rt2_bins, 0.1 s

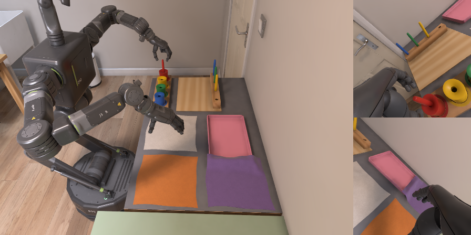R 530 -261 212, 0 0 -100, 97 26 0, 96, tips 15 -12 123, 21 106 124, 4 106 125, -13 107 122, -28 104 102. L 394 371 170, 0 3 -100, -100 -9 0, 45, tips 15 -17 124, 24 -76 125, 6 -77 125, -10 -40 66, -21 -39 60. Base. Camera 696 -934 891, -13 73 -67, 99 14 -4

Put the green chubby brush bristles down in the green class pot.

0 127 128 128 128 128 128 0 128 128 128 128 128 128 128 128 128 128 128 128 128 128 128 137 126 134 128 128 127 135 128 128 128 128 128 128 128 128 128 128 128 128 128 128 128 128 128 128
